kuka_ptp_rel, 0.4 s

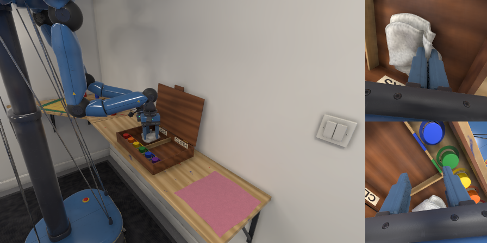R joints 24 -7 111 0 -104 -89, 362 -342 127, 0 0 -100, -91 42 0, 51. L joints -37 20 60 20 -67 31, 451 -150 46, 0 -39 -92, 0 92 -39, 7. Torso joints 827. Base. Camera -129 -1136 627, 61 68 -40, 76 -65 5

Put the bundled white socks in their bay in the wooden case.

L: PTP_REL {A1 0.21, A2 -0.06, A3 -0.16, A4 0.12, A5 -0.05, A6 -0.38}
L: GRIP(39.9)
